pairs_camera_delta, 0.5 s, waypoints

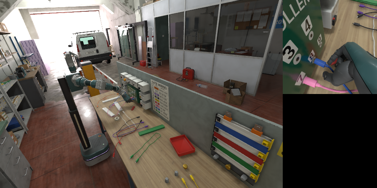R -125 85 1749, 48 51 72, 51 50 -70, 10, tips 15 29 124, 15 65 125, 6 44 74, -10 40 66, -22 39 60. Base. Camera 1763, -11 -89 -44

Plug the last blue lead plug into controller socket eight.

position x=+0 y=+0 z=+0 grip=-10 thumb thumb_x=+0 thumb_y=+8 thumb_z=+0 index index_x=+1 index_y=-9 index_z=+0 middle middle_x=+0 middle_y=+0 middle_z=+0 ring ring_x=+0 ring_y=+0 ring_z=+0 little little_x=+1 little_y=+0 little_z=-1 | base forward=+0 left=+0 turn_left=+0.0
